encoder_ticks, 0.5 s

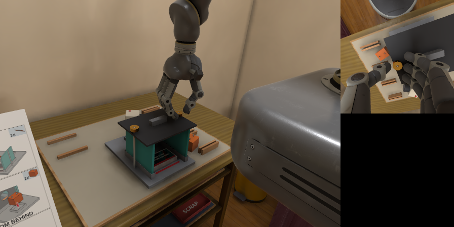R joints 25 40 16 116 -31 31 -71, 525 -89 181, 0 0 -100, 31 95 0, 29, tips 0 -27 176, 30 24 178, 0 25 179, -30 25 178. Torso joints 977. Base. Camera 19 363 504, 69 -57 -45, -61 -79 7
2329,2504,2231,3373,1692,2397,1238,29,0,-27,176,30,24,178,0,25,179,-30,25,178,977,0,0,2048

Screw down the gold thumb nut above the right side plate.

2450,2543,2375,3369,1481,2452,659,29,0,-27,176,30,25,178,0,26,179,-30,25,178,977,0,0,2048
